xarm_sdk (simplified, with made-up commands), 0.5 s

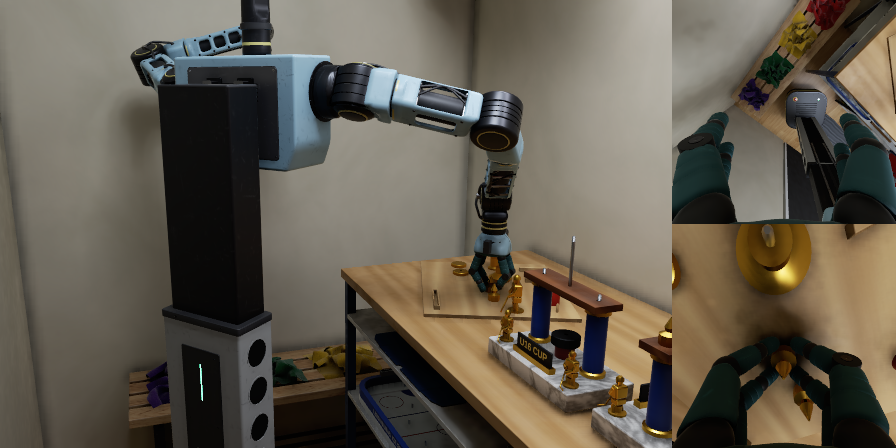R 409 -415 25, 0 0 -100, 1 -100 0, 10, tips 19 -12 131, 19 14 131, -19 14 131, -19 -14 131. L 369 242 420, 0 0 -100, 0 -100 0, 112, tips 19 66 131, 19 -66 131, -19 -66 131, -19 66 131. Base. Camera -1031 -885 534, 82 52 -23, 54 -84 -1
right.set_servo_cartesian([409.2, -414.8, 25.0, 180.0, -0.1, 0.6])
right.set_gripper_position(79)
right.move_thumb(18.8, -12.1, 131.4)
right.move_index(18.6, 14.4, 130.9)
right.move_middle(-18.6, 13.7, 131.0)
right.move_ring(-18.6, -13.6, 131.1)
left.set_servo_cartesian([369.2, 241.6, 419.6, -180.0, 0.1, 0.1])
left.set_gripper_position(850)
left.move_thumb(18.6, 66.1, 131.0)
left.move_index(18.6, -66.1, 131.1)
left.move_middle(-18.6, -66.1, 131.1)
left.move_ring(-18.6, 66.1, 131.0)
base.move(0.0, 0.0, 0.0)

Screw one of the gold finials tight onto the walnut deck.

right.set_servo_cartesian([409.4, -414.8, 25.2, 180.0, -0.1, 0.6])
right.set_gripper_position(0)
right.move_thumb(18.8, -7.4, 131.5)
right.move_index(18.6, 5.5, 131.0)
right.move_middle(-18.6, 10.0, 131.2)
right.move_ring(-18.6, -9.1, 131.4)
left.set_servo_cartesian([368.9, 241.6, 419.7, -180.0, 0.1, 0.1])
base.move(0.1, 0.0, 0.0)
